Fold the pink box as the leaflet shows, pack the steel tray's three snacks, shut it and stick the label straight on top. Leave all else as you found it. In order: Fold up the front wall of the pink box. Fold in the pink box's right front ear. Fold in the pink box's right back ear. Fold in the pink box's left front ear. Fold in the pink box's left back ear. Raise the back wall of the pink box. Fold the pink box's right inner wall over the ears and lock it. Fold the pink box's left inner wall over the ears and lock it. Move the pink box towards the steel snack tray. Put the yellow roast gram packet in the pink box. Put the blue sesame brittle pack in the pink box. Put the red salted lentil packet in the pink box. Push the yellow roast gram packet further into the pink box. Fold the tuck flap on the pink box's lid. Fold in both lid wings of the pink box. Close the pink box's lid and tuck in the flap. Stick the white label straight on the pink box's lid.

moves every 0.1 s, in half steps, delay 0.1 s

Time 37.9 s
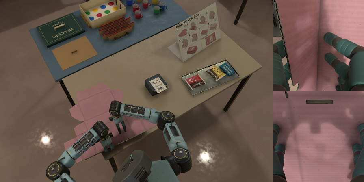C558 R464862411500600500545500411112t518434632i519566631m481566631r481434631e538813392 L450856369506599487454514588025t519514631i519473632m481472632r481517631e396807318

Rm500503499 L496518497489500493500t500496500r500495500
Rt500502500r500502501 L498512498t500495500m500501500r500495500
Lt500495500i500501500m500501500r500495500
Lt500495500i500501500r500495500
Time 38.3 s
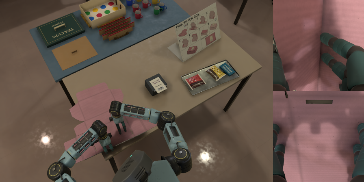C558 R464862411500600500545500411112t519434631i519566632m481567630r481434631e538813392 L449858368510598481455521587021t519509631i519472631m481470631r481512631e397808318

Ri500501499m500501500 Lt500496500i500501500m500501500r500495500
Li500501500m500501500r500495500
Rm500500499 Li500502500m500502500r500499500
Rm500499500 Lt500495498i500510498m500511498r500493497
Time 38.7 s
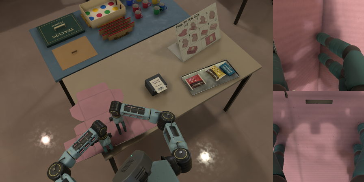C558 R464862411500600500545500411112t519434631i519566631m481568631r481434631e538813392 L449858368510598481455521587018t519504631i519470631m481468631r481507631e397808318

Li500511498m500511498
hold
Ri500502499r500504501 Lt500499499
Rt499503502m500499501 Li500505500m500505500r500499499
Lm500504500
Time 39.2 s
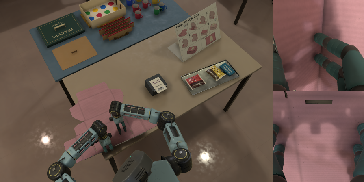C558 R464862411500600500545500411112t519434631i519566631m481567630r481434631e538813392 L449858368510598481455521587008t519501629i519476630m481474630r481501628e397808318

Rm500498501 Li500504500
Rr500504502
hold
Ri500502500m500498501
Rm500497501
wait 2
Lt500497496i500505502m500505502r500498497
Lt500496494
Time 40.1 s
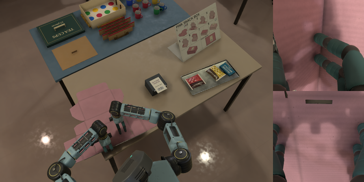C558 R464862411500600500545500411112t518434631i519566631m481567631r481434631e538813392 L449858368510598481455521587009t519500629i519476630m481474630r481500628e397808318

Rm500497501 Lt500496494r500497497
Rt499503501i500502499 Lt500495493i500506500m500506500r500497496
Lt500495496
Rm500497502 Lt500496499
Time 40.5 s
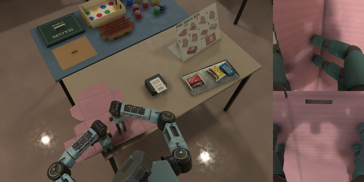C558 R464862411500600500545500411112t518434631i519566631m481567631r481434631e538813392 L449858368510598481455521587004t519496622i519476632m481474632r481497623e397808318

hold
Rm500496502 Lt500503504
Rt500503500i500502499 Lt500505506
Lt500505506
Lt500506506
Rm500496501 Lt500503503
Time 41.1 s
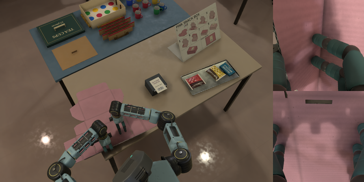C558 R464862411500600500545500411112t519434631i519566631m481567631r481434631e538813392 L449858368509598481455521587006t519499628i519476632m481475631r481496622e397808319

Rr500505501 Lt500500499
hold
Rt500502501m500496501 L496510502498500498500t500502501i500502499m500501499r500511509
Rt500502502 L497508504492500497500
Rr500505502 L497508504487500494500m500501500
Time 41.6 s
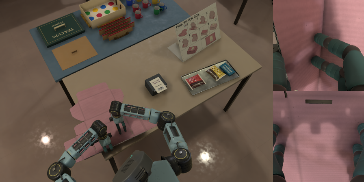C558 R464862411500600500545500411112t519434630i519566631m481566631r481434631e538813392 L449858368510598481455521587008t519501629i519477632m481475631r481497623e397808319

L497506506485500494500i500501500m500500501r500502504
Rt499503501i500503499 L497504504485500494500t500495497i500510497m500509498r500496498
R502508498500498500500 L497502504487500494500
Rm500496502r500504502 L499502504489500495500t500496498r500496497
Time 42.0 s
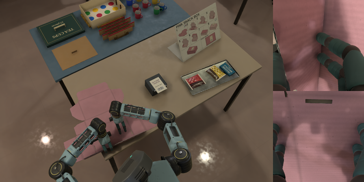C558 R464862411500600500545500411112t519434631i519566631m481566631r481434631e538813392 L449858369513596473456530585011t519503631i519476631m481473631r481505631e399809320

Li500506499
Rt499502501 L498504502496500499500t500497499r500498499
Li500506499m500505499r500497499
Lt500496498i500508498m500507499r500496498
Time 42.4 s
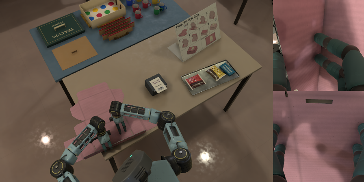C558 R464862411499600500545500411112t519435631i519566631m481566631r481435631e538813392 L448858369515594469456534583003t519501629i519481630m481479629r481501628e400809321

R502510498 L500504500t500495498i500509498m500508499r500496498
Lt500495497i500510497m500509498r500496498
Lt500494497i500511497m500509498r500496498
R502506498t500507500i500495500m500492501r500507501 Lt500493496i500511496m500510497r500495497
R502484498t500512500i500488500m500487500r500512500 L500506500498498498500i500512496m500511497r500494497
R506458499498500500500i500488500m500488500 L498508502494498497500t500492495i500513495m500512496r500493495
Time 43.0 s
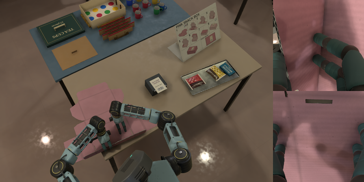C558 R464862411499600500545500411112t519435631i519566631m481566631r481435631e538813392 L448858369515594469457535583001t519500629i519483629m481481629r481498626e400809322

R514436502494506501500t500512500i500487501m500488500r500511500 L498508502491500495500t500491495i500514495m500513496r500492495
R527426503490514503500t500511499i500488500m500489499r500510499 L500510500491500495500i500515494m500514495r500491494
R543430503483524506500t500511500i500488500m500489500r500510500 Lt500490494i500517494m500515495r500491494
R555434505477534507500t500511500i500489500m500489500r500511500e554482512 Lt500489494i500518493m500516495r500490493
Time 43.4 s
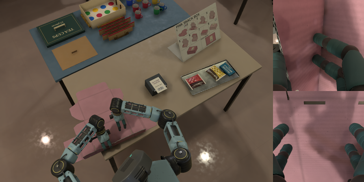C558 R466853411499600497543498410085t519450631i519552631m481551631r481448632e540810393 L448858370517592465457539582000t519499628i519483629m481481629r481497626e401809322

R565438506471540508500t500512500i500489500m500488500r500511500e566476512 Lt500489493m500517494r500489492
R569440508469542510500t500512500i500489500m500488500r500511500e574476509 Lt500488493i500520492m500518494r500488492
R573440507469544510500t500512500i500489500m500488500r500511500e577472507 Lt500487492i500521491m500519493r500487491
R573442505469544510500t500512500i500488500m500488500r500512500e579472502 Li500522490m500520492r500486490
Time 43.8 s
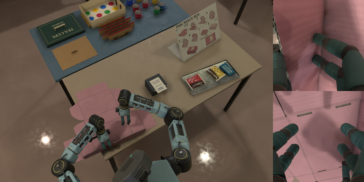C558 R476843411492598484523487404058t519464631i519539631m481538631r481460631e550807395 L448858370518592465457539581000t519499628i519484629m481482629r481497626e402809323

R576448497467546508500t500505500i500488500m500488500r500512500 Lt500486491i500523489r500485489
R577458487467546510500t500505500i500495500m500495500r500507500 Li500524489m500522491r500484489
R581472468465548510500t500503500i500494500m500495500r500506500 Lt500485490i500525488m500523490r500483487
R585484453463550511500t500505499i500493498m500493498r500507498
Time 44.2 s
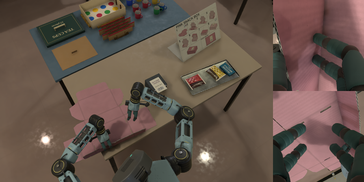C558 R488834411480593471499470405036t519474631i519527632m481526631r481473632e565804394 L448858370518592465457539581000t519499628i519484629m481482629r481497625e402809322

R587494441463552511500t500513496i500480494m500480494r500520494 Lt500484489i500526487m500524489r500482486
R587502433461552513500t500501500i500499500m500499500r500502500
R580510430461552513500t500497501i500503501r500497501
R568518429461550511500
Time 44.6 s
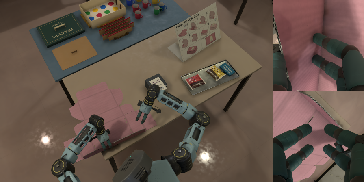C558 R502832402463584461475451417015t519484629i519515629m481514629r481485629e586804386 L448858370518592465457539581000t519499628i519484629m481482629r481496625e401809322

R548534428463550511500
R530550430465548510500
R512568436463550511500
R504580449463550511500
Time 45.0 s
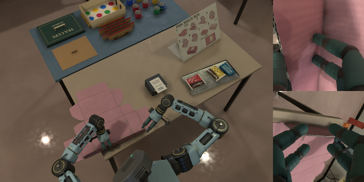C558 R511836390445573458458433439029t519477631i519522631m481522631r481477631e605794371 L448858370518592465457539582000t519499628i519484629m481483629r481496625e402809323

R493584477467548510500
R483578506471542510500
R467558540481530506500
R455536564488520503500
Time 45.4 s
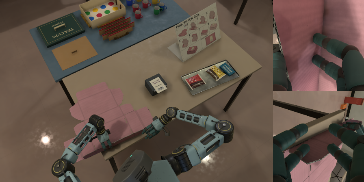C558 R510849385430561462449421467029t519477631i519523631m481523631r481477631e609790366 L448858370518592465457539582000t519499628i519484629m481483629r481496625e402809323

R443518579
R437506580
R451502558500502500500 Lt500485491i500527486m500522490r500481486
hold
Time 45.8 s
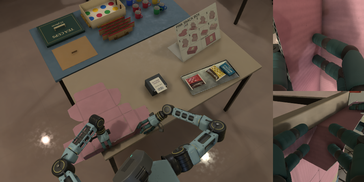C558 R502854397426557465449418475029t519477631i519523631m481523631r481477631e602803372 L448858370518592465457539581000t519498627i519484629m481484629r481497625e402809323

Rm500501500
R498498498
hold
Rm500502500
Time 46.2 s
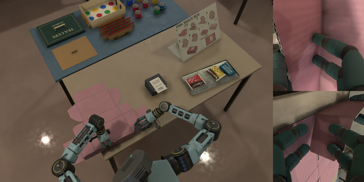C558 R499854401426557465448418476029t519477631i519523631m481522631r481477631e599807374 L448858370518592465457539581000t519498628i519484629m481484629r481497625e402809322

R484500504500498500500m500502501
R462500515500494500500m500503501
R437500516500490500500
R424498505
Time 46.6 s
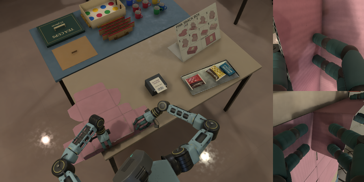C558 R495854402426557463449418475029t519477631i519523631m481523631r481477631e597809376 L448858370518592465457539581000t519498628i519484629m481484629r481497625e402809322

R424498487
R434498470
R451498460m500499500
R468498454i500503501e496500502
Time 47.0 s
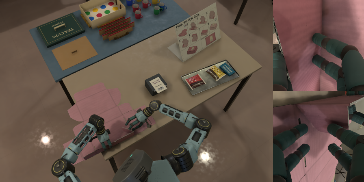C558 R483854401428557461450418474027t519477631i519521630m481524631r481477631e588815380 L448858370518592465457539581000t519498628i519484629m481483629r481497625e401809322

R483498460i500504501
R493500473
hold
Ri500503501
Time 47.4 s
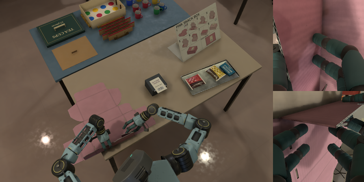C558 R480854395427557462450418473029t519477631i519523631m481523631r481477631e588815381 L448858370518592465457539581000t519498628i519484629m481483629r481497625e402809322

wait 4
R496500499
hold
Ri500501500
hold
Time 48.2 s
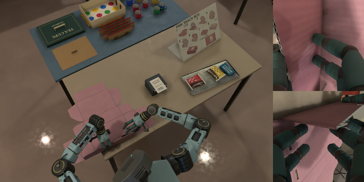C558 R480854395427557462450418473031t519477631i519524632m481523631r481477631e588815381 L448858370518592465457539581000t519498628i519484629m481483629r481497625e402809322

hold
R527498527t500498500i500503500m500502500r500498500
R555496558
R576488579
R572474582i500501500
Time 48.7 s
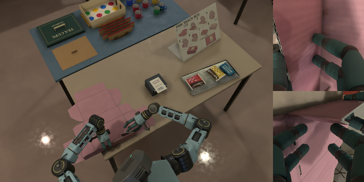C558 R484854399427557462449418474034t519476631i519526631m481524631r481476631e589814380 L448858370518592465457539581000t519498628i519484629m481483629r481497625e402809323

R559456584i500499500
R541442588502502500500
R524442596502502498500
R513454605503500496500e441490542
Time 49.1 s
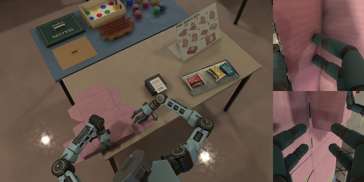C558 R495848413427557462450418474035t519475631i519526631m481525631r481475631e590811381 L448858370518592465457539581000t519498628i519484629m481483629r481497625e402809322

R506476614503500492500
R501494621505500489500
R492512616507502489500
R485526605507502489500 L500506496
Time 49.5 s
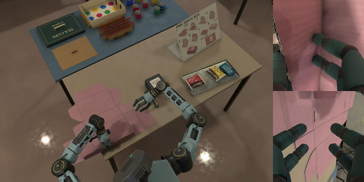C558 R497843432429560462447420472034t519475631i519526631m481525631r481475631e578810388 L448858370518592465457539581000t519498628i519484629m481483629r481497625e402809322

R471542576507500489500 L500502496500500496500
R457554548507500489500 L497496494503500492500
R445560513 L495490495505500489500
R442558491505502493500 L495484493504500487500
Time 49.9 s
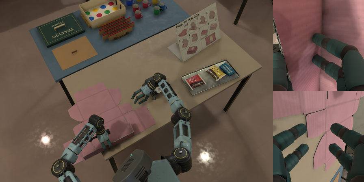C558 R494849447432564464443423470034t519475631i519526631m481525631r481475631e557807395 L448858370519592465457540581000t519498628i519484629m481483629r481497625e401809322

R458540485 L497480494504500487500
R478520489 L497480494504500487500
L498486496
hold
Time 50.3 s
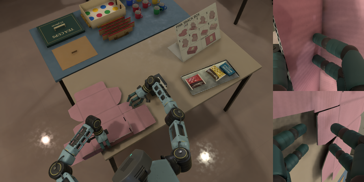C558 R486857446434566465441425469034t519475631i519526631m481525631r481475631e550809394 L447855370525592468460540583000t519498628i519484629m481483629r481497625e398809319

R500498496
hold
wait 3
R501496496 L501500496
hold
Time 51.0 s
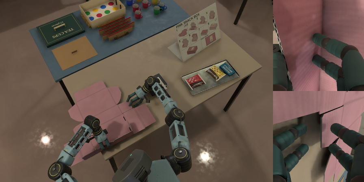C558 R486857446434567466441425469034t519475631i519526631m481525631r481475631e551809394 L447854370526591469461540583000t519498628i519484629m481483629r481497625e398809319

hold
R501498494 L500500496
hold
hold
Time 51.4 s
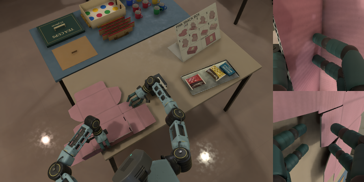C558 R486856446434567466441425469034t519475631i519526631m481525631r481475631e551809394 L447855369526591469461540583000t519498628i519484629m481483629r481497625e398809319

hold
R480498484 Li501528485m501521491r500480485
R460498471
R443490463503500496500
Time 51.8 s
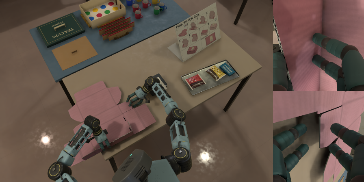C558 R484856445434567466441425469034t519475631i519526631m481525631r481475631e552810394 L447855369526591469461540583000t519498628i519484629m481483629r481497625e398809318

R441478459507500489500e508496501
R439462461511500478500 L502508498499500504500
R439454461516500468500 L504516500495500509500
R433454460521500459500 L506524501492500513500
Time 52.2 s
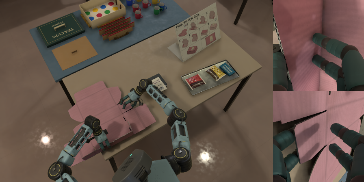C558 R474853439439573469435432466034t519475631i519526631m481525631r481475631e554810394 L447855369525592468460539583000t519498628i519484629m481483629r481497625e398809319

R426462457524500453500 L506524501492500515500
R418478454524500453500 L504518501
R418496456525502455500 L502510498497502506500
R420518457521500459500
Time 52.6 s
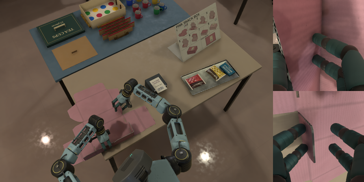C558 R462848433462590480420457459035t519474631i519526631m481525631r481474631e546803396 L448858370518592465457539581000t519498628i519484629m481483629r481497625e401809322

R427536463520500465500
R440546467515500472500t500502500
R454548473512500480500r500502500
R474538483507500489500r500501500
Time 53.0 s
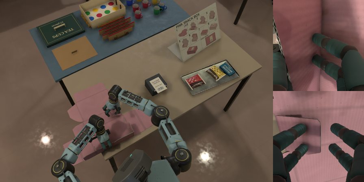C558 R451854427481598490413478455035t519475631i519526631m481525631r481474631e529800393 L448858370518592465457539581000t519498628i519484629m481483629r481497625e401809322

R487524492 Lt499486491i501528484
R502502500502500498500t500501499
R513482504
R525456505500492500500e522474515
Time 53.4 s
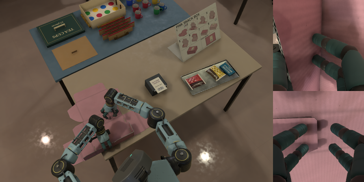C558 R449858426484598492413483455033t519476631i519526631m481525631r481475631e523801391 L448858370518592465457539581000t518498628i519484629m481483629r481497625e401809322

R533434504500480500500t500499500r500499500e530470516
R537418491498460500500e534466516
R539412473498442500500e534466516
R544422450498426500500
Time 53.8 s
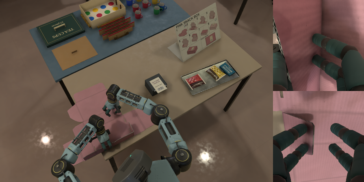C558 R454847426486598490420482443034t519476631i519526631m481525631r481475631e528797393 L448858370518592465457539581000t518498628i519484629m481483629r481497625e401809322

R550434429498416500500
R558450412496410500500
R561460402496408499500
R560470396496406499500
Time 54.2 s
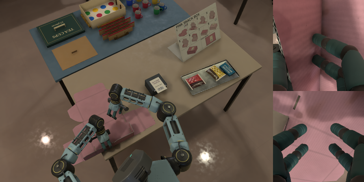C558 R462836414491598484455482412034t519476631i519526631m481525631r481475631e537793396 L448858370518592465457539581000t518498628i519484629m481483629r481497625e401809322

R555478392496406499500
R547488387496406499500e527502503
R534500385496408499500e512494503 Le500496502
R523520390496416499500e498492500
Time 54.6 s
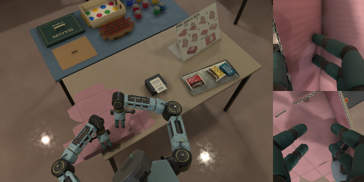C558 R472833396501598481507481402034t519476631i519526631m481525631r481475631e545794397 L448858370518592465457540581000t518498628i519484629m481483629r481497625e401809322

R512532402496426499500e490498499
R508530435496450499500
R504518465
hold
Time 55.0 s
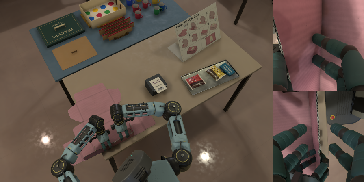C558 R474837381509598482544480412034t519476631i519526631m481525631r481475631e545793397 L448858370518592465457539581000t518498628i519484629m481483629r481497625e401808322

hold
hold
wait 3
R500500502
hold
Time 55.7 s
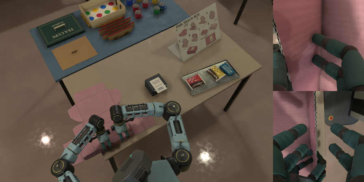C558 R474837381510598482545479413034t519476631i519526631m481525631r481475631e544793397 L448858370518592465457539581000t518498628i519484629m481483629r481497625e401808322

hold
hold
R498524502t500504501i500494500m500494500r500505500
R497548504
R495568507t500504500i500494499r500505500
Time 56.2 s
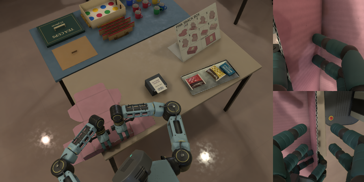C558 R474838381510598482545479413032t519476631i519525631m481524631r481475631e544794397 L448858370518592465457539581000t518498628i519484629m481483629r481497625e401808322

R497572506500498500500t500506500i500494500m500494500r500505500
R497572508t500506500i500494500m500494500r500505500
R497570508t500505500m500494500r500505500
R497560506t500506500i500495500m500497500r500505500 Lt500487492i500529484
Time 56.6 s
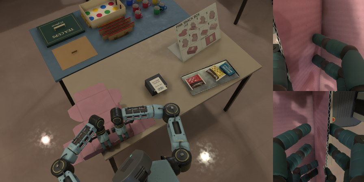C558 R473850382510598481545479413018t519483631i519517631m481517632r481481631e544799397 L448858370518592465457539581000t518498628i519484629m481483629r481497625e401808322

R497548504t500506500i500500499m500499499r500505500
R499530504t500505500r500505500
R500516502t500506500r500505500
Rt500506500r500505500
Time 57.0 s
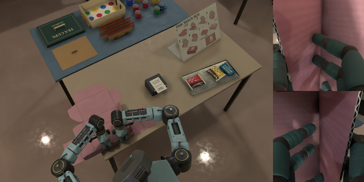C558 R473859383510598481546479414012t519489631i519518631m481518632r481487631e544803396 L448858370518592465457540581000t518498628i519484629m481483629r481497625e401808322

R500502500t500505500i500499500r500505500
Rm500499500r500505500
Rr500505500
Rt500506497i500491497m500490496r500507496
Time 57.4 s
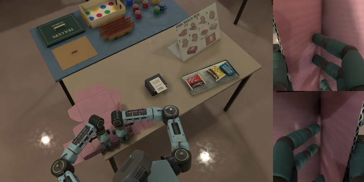C558 R473859383510598481546479414007t519495631i519519631m481518632r481492631e544803396 L448858370518592465457540581000t518498628i519484629m481483629r481497625e401808322

Rt500513493i500479491m500478490r500517490
Rt500519488i500468483m500467482r500526481 L501506496t500493496i500516493m500511496r500490493
Rt500517488i500469482m500468481r500523482 L505502491t500501500i500501500m500499500r500499500
R498496500498500500500i500471483m500469482r500520485 L506498487498500500500t500502500i500498500m500498500r500502500
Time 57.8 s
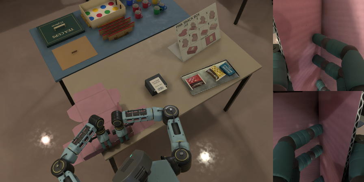C558 R473860383510598482546479414000t519500629i519514630m481514630r481501627e544803396 L448858370518592465457539581000t518498628i519484629m481484629r481497625e401808322

Rr500519486 L506490485t500504500i500496500m500496500r500503500e494492497
Rt500516490r500519487 L502474484t500517501i500489500m500488501r500515502e488474497
R500496500i500473484 L496452482t500520501i500485501m500488501r500523504e479456494
R500496500498502498500 L489426479500500500500t500520502i500491502m500493502r500525504e473440491
